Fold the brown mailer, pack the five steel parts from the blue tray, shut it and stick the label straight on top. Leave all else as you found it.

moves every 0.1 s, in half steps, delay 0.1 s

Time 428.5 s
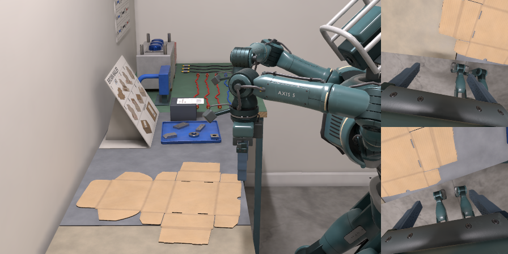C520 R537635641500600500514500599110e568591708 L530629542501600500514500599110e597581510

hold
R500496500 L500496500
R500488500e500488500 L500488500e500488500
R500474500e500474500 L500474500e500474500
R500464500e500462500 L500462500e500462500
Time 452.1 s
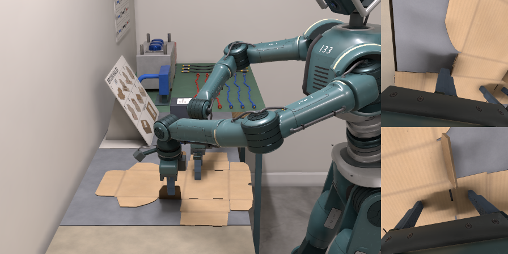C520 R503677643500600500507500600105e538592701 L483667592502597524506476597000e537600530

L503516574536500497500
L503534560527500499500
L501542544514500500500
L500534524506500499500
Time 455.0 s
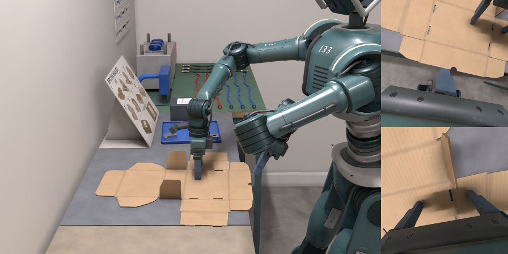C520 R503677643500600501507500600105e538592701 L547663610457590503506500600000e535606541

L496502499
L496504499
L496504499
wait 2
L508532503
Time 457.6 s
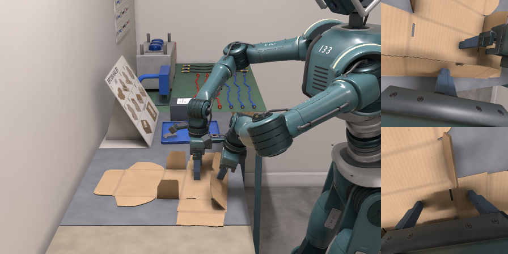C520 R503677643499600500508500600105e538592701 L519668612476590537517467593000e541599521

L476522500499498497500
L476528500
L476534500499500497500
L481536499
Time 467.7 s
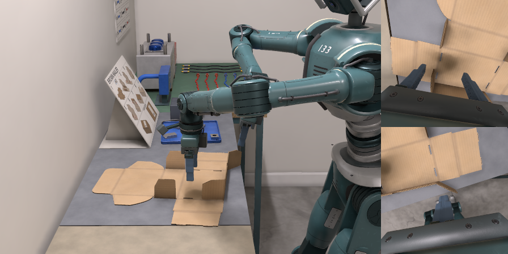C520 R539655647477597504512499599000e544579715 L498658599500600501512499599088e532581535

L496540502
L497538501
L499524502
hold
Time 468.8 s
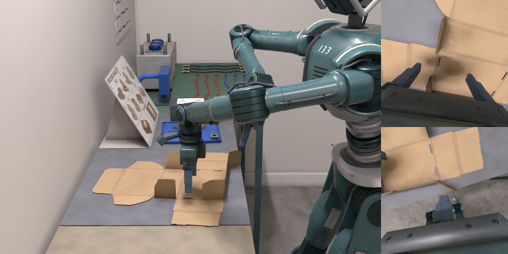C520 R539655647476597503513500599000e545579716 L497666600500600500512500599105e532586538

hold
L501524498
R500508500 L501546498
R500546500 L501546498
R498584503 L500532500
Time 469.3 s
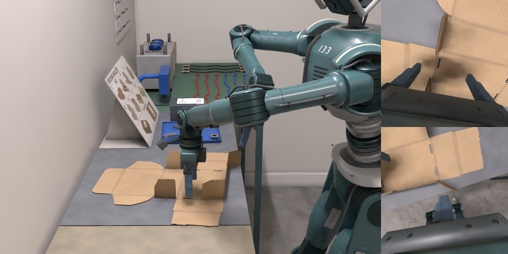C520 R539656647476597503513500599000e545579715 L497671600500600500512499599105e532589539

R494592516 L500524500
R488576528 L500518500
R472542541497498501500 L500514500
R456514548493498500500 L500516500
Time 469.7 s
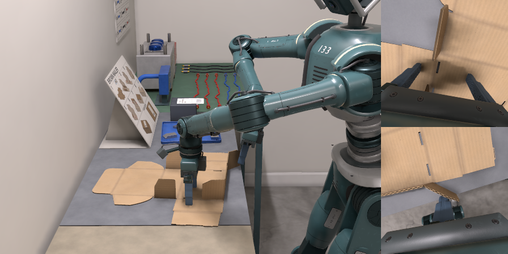C520 R538673650476597503513500599000e546589716 L497676600500600500512500599105e532592540

R439502536482496498500
R432500519471494493500
R428498495464494485500
R433498474467496478500
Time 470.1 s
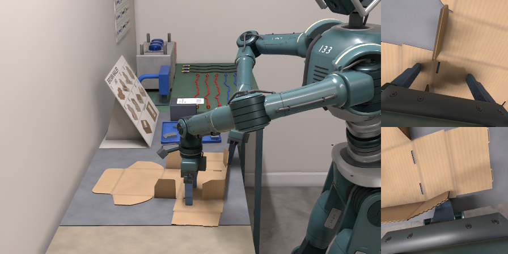C520 R527675657479597490510512599000e554586726 L497676600500600500512500599105e532592540

R443498452476498474500e464494461
R460498437489498473500
R484498431505500479500
R506500434518500488500
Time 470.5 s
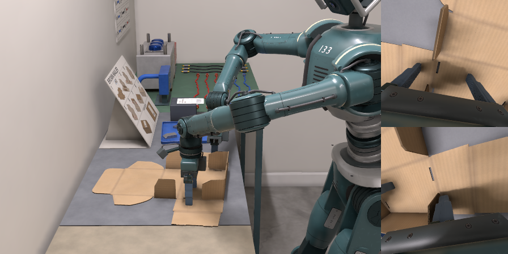C520 R515675646499596474512526596000e545586716 L497676600500600500512500599105e532592540

R518500445524500492500
R521502461524500497500
R513502480516498498500
R503502499503500499500
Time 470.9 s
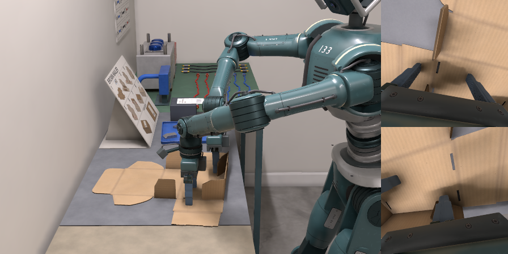C520 R518675636503599488513511599000e539584704 L497676600500600500512500599105e532592540

R485502526484502502500
R475504551471500504500
R482504570472500510500
R498496571483500515500
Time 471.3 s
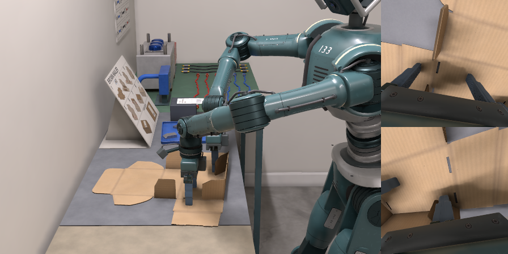C520 R516675643501597477513522597000e546586717 L497676600500600500512500599105e532592540

R506468555493500517500e550472565
R508438534499500516500
R507416519503500509500
R503408509
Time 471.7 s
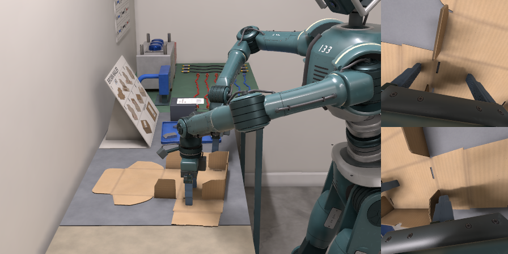C520 R517666653489595472510529595000e555579728 L497676600500600500512500599105e532592540

R501440503
R498480499
hold
R497502501500500500500
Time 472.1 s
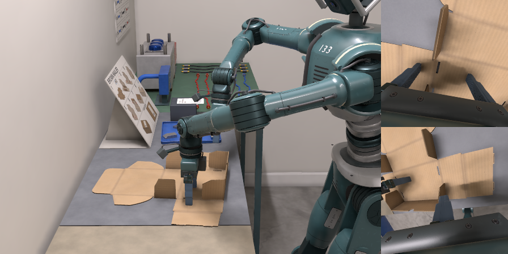C520 R518655654488596473509528596000e557575729 L497676600500600500512500599105e532592540

hold
hold
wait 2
R496504499
hold
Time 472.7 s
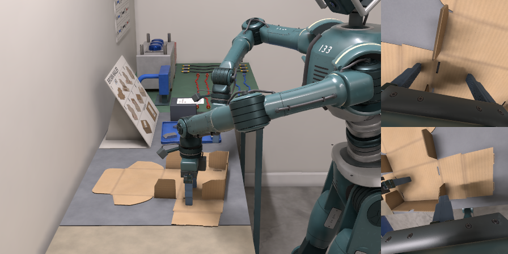C520 R518655654488596473509528596000e557575730 L497676600500600500512500599105e532592540

R496502499
hold
hold
hold
R463498494509500489510 L500470500500500500497
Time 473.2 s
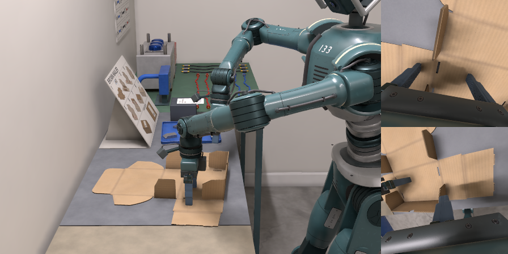C520 R517656654488596473509528596000e556576729 L497676600500600500512500599105e532592540

R427492490518500481519 L498426499499500497482
R414486485523500477500 L488408497
R417488487523498477518 L484422494501500496479
R418488486522498478500 L481442497500500493500
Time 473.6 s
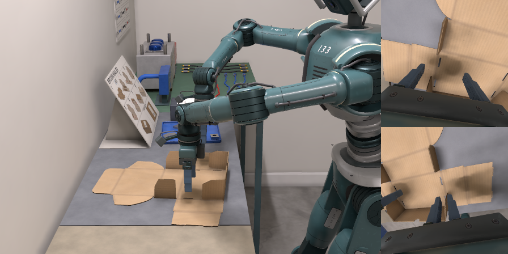C520 R503654652502599486512513598023e543574712 L496662599501600500512500599083e531583538

R422488486521500480500 L475458498498500492479
R451492491513500487500 L466472497498500492500
R482498498 L459484497498500492479
L450496500498500489500
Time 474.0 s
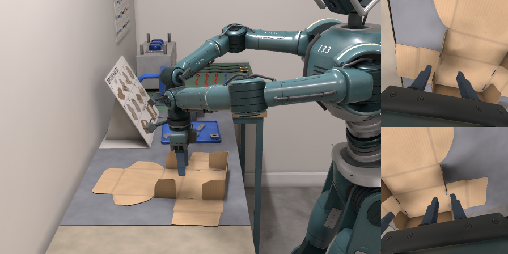C520 R490652649514599498512501599028e536576698 L491654599507600500512500599057e531581540

L442504500498500489479
L443508498499500490500
L449506497498500492500
L463504497499500494500
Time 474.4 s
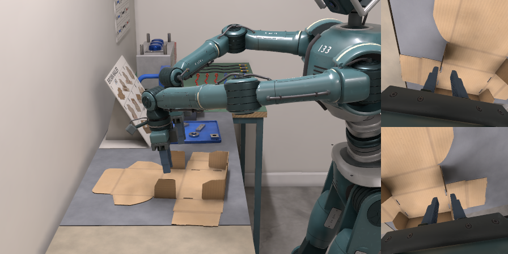C520 R490652649514599498512500599028e536576698 L478654598516599499512499599028e529586558

L483502500499500497500
hold
hold
hold
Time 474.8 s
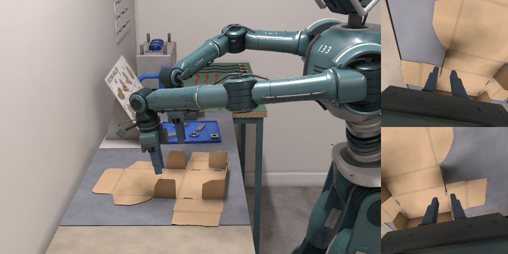C520 R490652649514599498512500599028e536576698 L474654598518598498512499599028e529587563

L498500499
hold
R502500501
hold
R502498501
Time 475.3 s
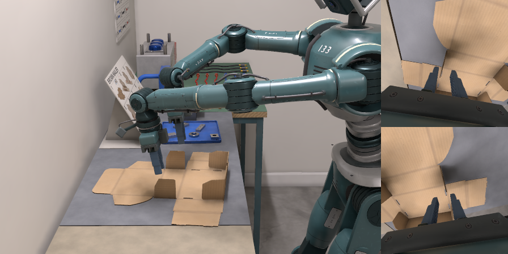C520 R490652650514599498512500599028e536576698 L474654598518598498512500599028e529587563

hold
hold
L503520499
L506540499
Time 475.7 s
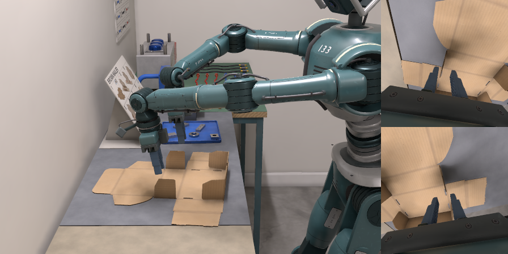C520 R490652650514599498512500599028e536576698 L474655598517598498512500599028e529587563

L508548498
L507548500
L507548497
L506544499500500500472
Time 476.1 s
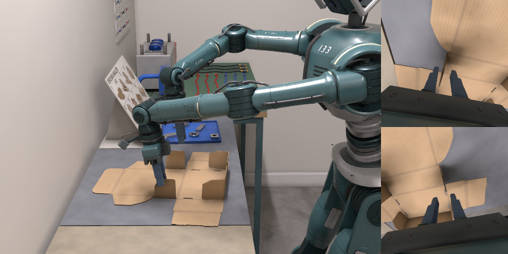C520 R490652650514599498512500599028e536576698 L476665598518598498512500599028e530592564

L504526498
L502510501
hold
hold
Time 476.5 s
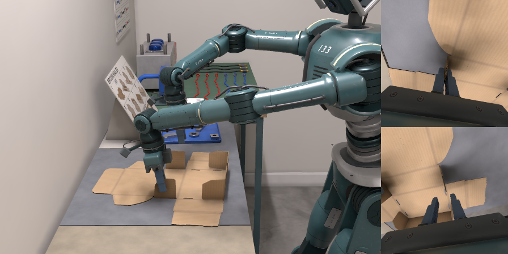C520 R490652650514599498512500599028e536576698 L476670598518598498512500599003e531595565

L500500500
L500500500501500503500
L501496498501500513500
L504494498502500523500
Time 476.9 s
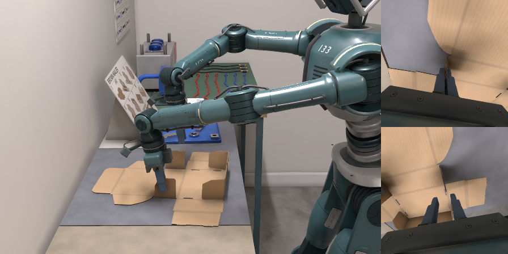C520 R490652650514599498512500599028e536576698 L477670598516599498512500599002e531595564

L504494498503500528500
L507492497505500535500e500464421
Re501490498 L508492498505500539500
L511492498505500542500
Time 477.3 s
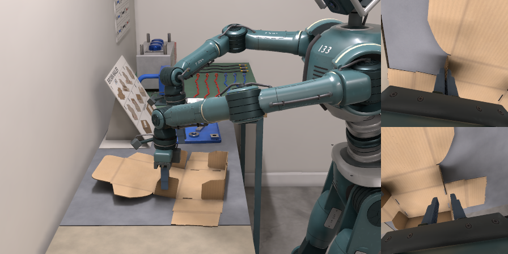C520 R490652650514599498512501599028e536575698 L478667597489599501511501599002e530587543

L514492500505502542500
L516492498505502542500
R500506500 L516494498505502542500
R503530499 L516496498505500542500
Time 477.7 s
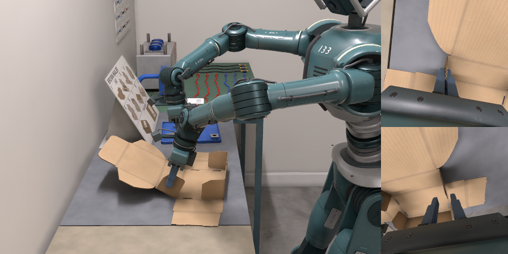C520 R490652650514599498512500599028e536575698 L481666597464593504512500599002e532583535

R507556497 L514496497507500541500
R508568498 L507498500505500525500
R508564498500500500472 L502500501501500510500
R506540499
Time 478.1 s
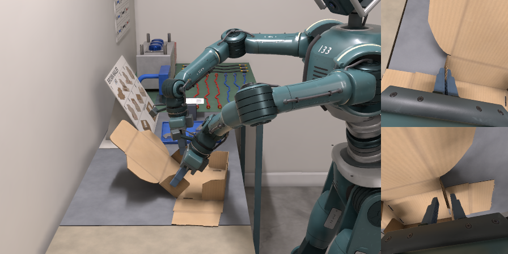C520 R492663649514599498512500599028e536580697 L484665597444583507512499599002e534584529

R502514501
hold
hold
hold
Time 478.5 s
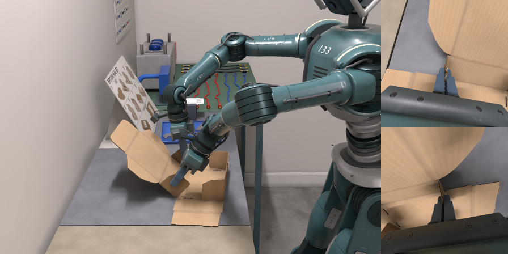C520 R492667649514599498512500599002e536583696 L484665597444582507512500599002e534584530

L498502499502500501522
hold
hold
hold
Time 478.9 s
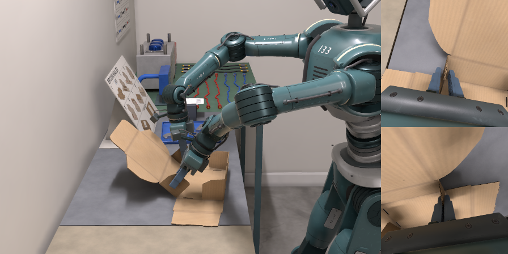C520 R492666649515599498512500599002e536583696 L484665597444582508512499599022e534584529

R500502500 L503494499
L516470498499500494500
R500502500501500506500 L531446494498500489495
R506502499504500519500 L539438481498500482500
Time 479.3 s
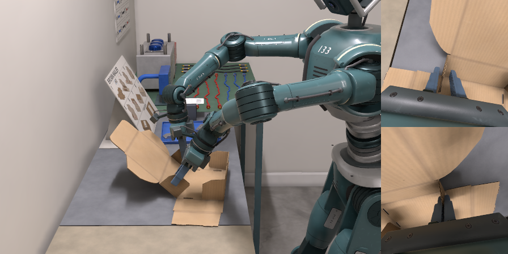C520 R492666649515599498512500599002e536583696 L486661596446584507512499599024e535582529

R510504499504502534500 L542446463495500475486
R514506500504500541500 L540460437493500467500
R514508500505500539500 L536476418493500459490
R516510498506500538500 L531490407495500458500
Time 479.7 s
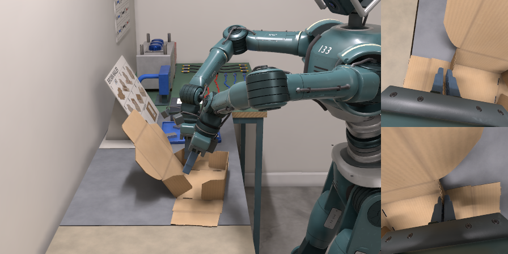C520 R495667649489599501512501599002e538578702 L495650586463593504512500599003e539572520

R516514498506500538500 L526502404496500459500
R517516500506500538500 L516520405496500466500
R517518500504500537500 L506534408498500474500
R516520498504500537500 L504542408496500478500
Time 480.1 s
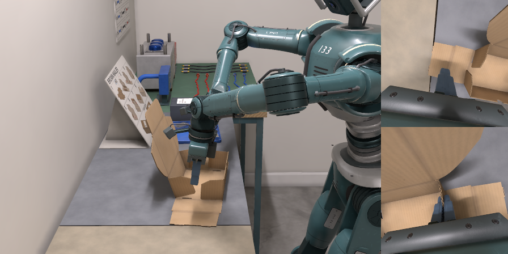C520 R497668649459591505512500599002e539575704 L500652566489599502513499599000e547571509

R516520498505500532500 L502540415496500481500
R511516498502500518500 L501526448
L500510483498498496500e500500500
Le498494503
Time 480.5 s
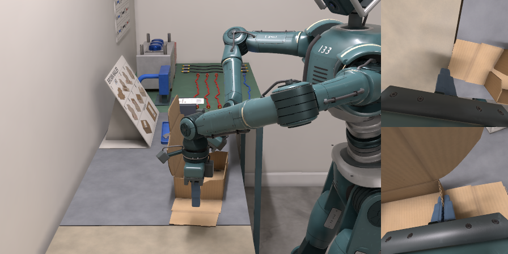C520 R499669648440580507512500599002e538580704 L501659552500600501512499599000e551576504

L499498502500500500500
hold
hold
L496532499
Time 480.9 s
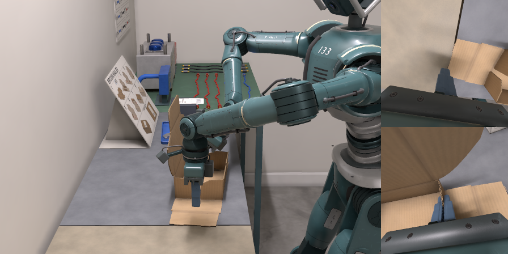C520 R499669648441580507512500599002e538580704 L501659552500600500512499599000e551575504

L494562498
L494576498500502500500
L494570498
L496552499
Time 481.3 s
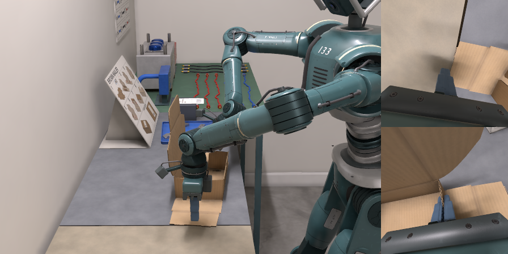C520 R499669648441580507512500599002e538580704 L499673552500600501513499599000e548582507

L499532502
L501514510e489502512
L504502519
L503494524
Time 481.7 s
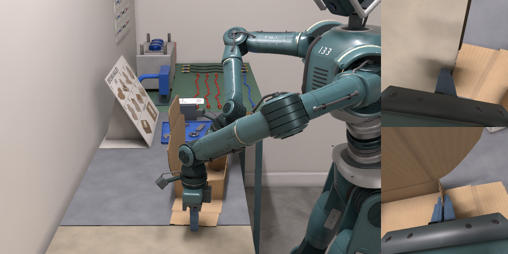C520 R499669648441580507512500599002e538580704 L499677553500600500513500599000e546583509

L500486517503500499500
L499476516513500499500
R504510498498500496500 L499470516524500497500
L501464520539502495500
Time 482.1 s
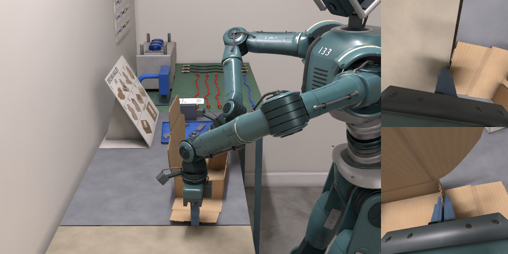C520 R499669649441580508513500599002e538580704 L500673556501600508513492599000e548582507

L503462524551500493500
L503466538553500492500
L504472551547500495500
L506474559
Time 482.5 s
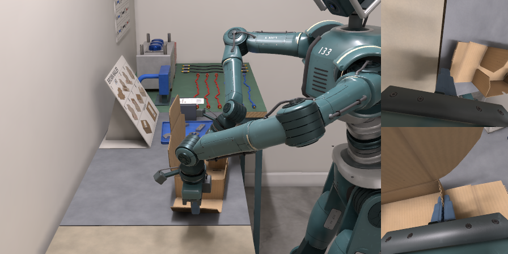C520 R499669649441580508513500599002e538580704 L500665562505591541512459590000e554586501

L506472555506500499500
L506464552497500501500e483472515
L506458552497500501510e482470517
L507460558500500500509
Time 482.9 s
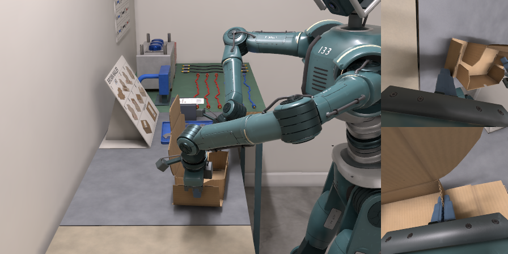C520 R499669649441580508513500599002e538580704 L502658573505591542512458590000e551582503

L508468560501500498523
L507478558500500500500
L506490552499500502538
L503502538497500501500
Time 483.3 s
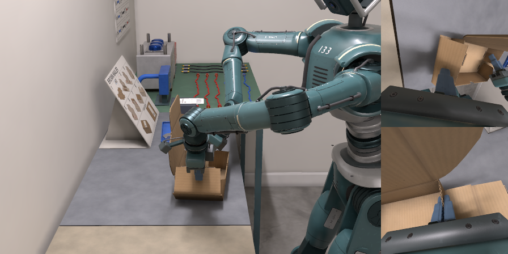C520 R499669649441580508513500599002e538580704 L503653584505591541512458590000e548580507

L502512526496500499540
L500516517496500502539
L500518517498500506540
L500520517505500511535
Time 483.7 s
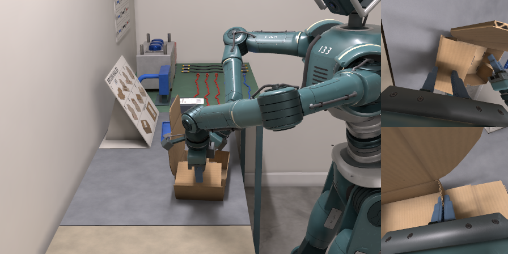C520 R499669649441580508513500599002e538580704 L504655590504592539513461591041e544580511

L502522518508500513516
L503520524497500512500
R502510497 L504518529482498509490
L504518527466498508500e459470564
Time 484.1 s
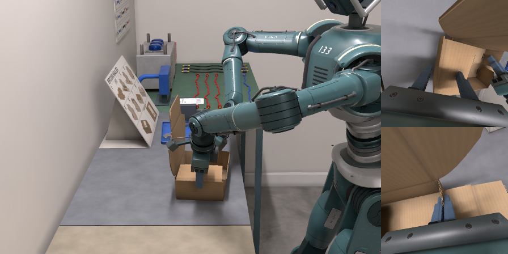C520 R499669649441580508513500599002e538580704 L505659594496592539516462591052e544581512

L502524516459496507489e456466579
L499528504468496505500e470486559
L496536495479498505500e484504535
L489536491489498519500
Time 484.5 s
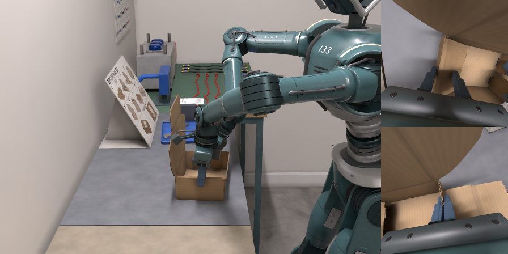C520 R500669649441580507513500599002e538580704 L505664597491598516514486598037e536576525

L485534490491498535500
L483526493493496543500
L481522497496496545489
L481516497497496544500
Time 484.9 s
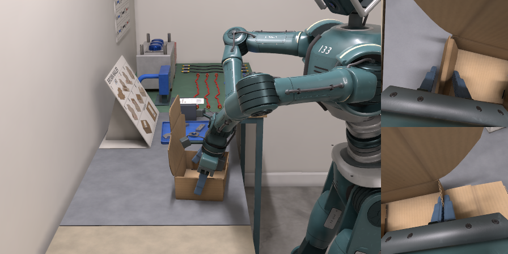C520 R500669649441580508513500599002e538580704 L502670596466594509514496599037e535577528

L482510495499496538478
L487508494499498523500
L490508493499498509490
L493510496497498501490
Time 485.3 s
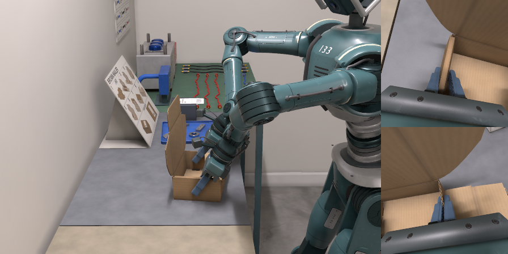C520 R500669648441580507512500599002e538580704 L500670595446584509514498599020e535583528

L493510496497498501490
L492510497497498501491
L494510498496498499492
L494510501496498499493
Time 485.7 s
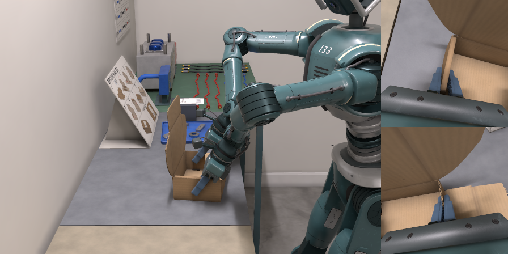C520 R500669648441580507512500599002e538580704 L500671595446584509514498599015e535583527

L494510501496498499493
L495508504498498499495
L495508504498498499495
L495508504498498499495
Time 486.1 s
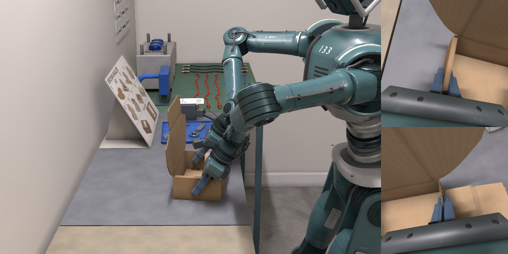C520 R500669649441580508513500599002e538580704 L500671594446584508514499599009e535583528

L495508504498498499495
L495508504498496499495
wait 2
L493516503500498500508
L493524503
L494528501500498500508
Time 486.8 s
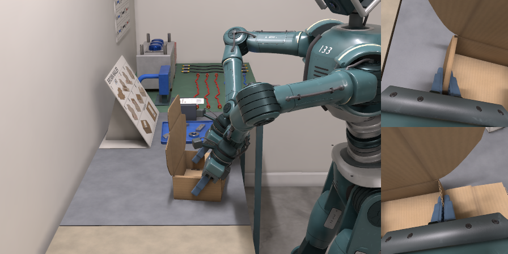C520 R500669649441580508513500599002e538580704 L500672594446584509515499599010e535584528

L497528501
L496530499498500499500
L496534499
L494534498
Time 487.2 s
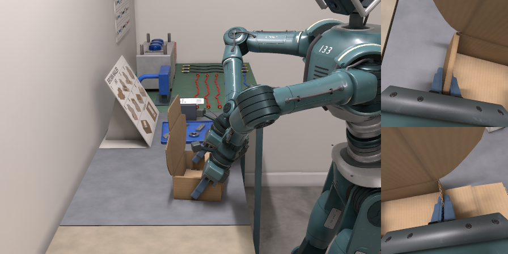C520 R500669649441580508513500599002e538580704 L500674594447585508514499599010e535584528

hold
hold
hold
hold
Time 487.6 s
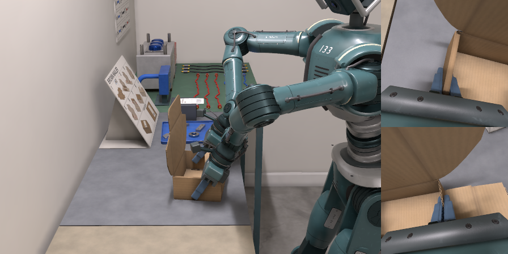C520 R500669649440580508513500599002e538580704 L500674594448585508514499599010e535584529

hold
hold
hold
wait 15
R499510497499498494510 L496518499501500503490
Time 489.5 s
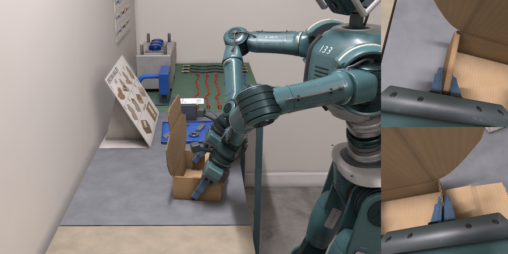C520 R500669649440580508513500599002e538580704 L500674594449585508514499599010e535584529

R499510497499498494522 L498506499500500500500
L498504499
hold
hold
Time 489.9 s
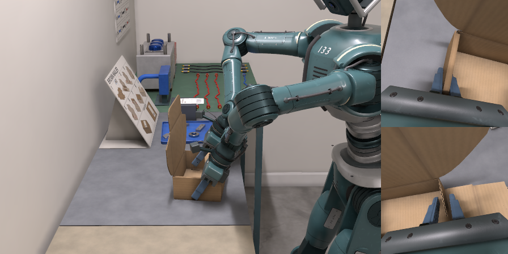C520 R500670648442581507512500599024e538580704 L500674594449586508515499599009e535584528

R502496501500502500500
R516476498499504497500
R532452495499504494500
R539440495499504494500
